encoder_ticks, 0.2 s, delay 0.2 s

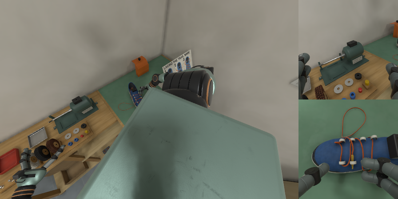R joints -29 58 83 99 -40 -4, 371 -489 911, 42 34 -84, 83 -51 22, 51, tips 0 -40 140, 12 27 131, -12 27 131. L joints 5 12 87 86 -53 -1, 589 133 1075, 62 -76 -19, -78 -58 -20, 126, tips 0 75 145, 12 -74 147, -12 -74 147. Torso joints 901. Base. Head -62 57. Camera 85 -63 1649, 25 -48 -84, -89 -46 0
1721,2712,2997,3172,1598,2004,51,0,-40,140,12,27,131,-12,27,131,2103,2182,3037,3031,1447,2034,126,0,75,145,12,-74,147,-12,-74,147,901,0,0,2048,1338,2699

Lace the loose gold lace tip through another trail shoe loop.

1727,2695,2959,3243,1594,2438,24,0,-26,129,12,16,131,-12,16,131,2102,2182,3037,3031,1447,2034,126,0,75,145,12,-74,147,-12,-74,147,901,0,0,2048,1339,2699
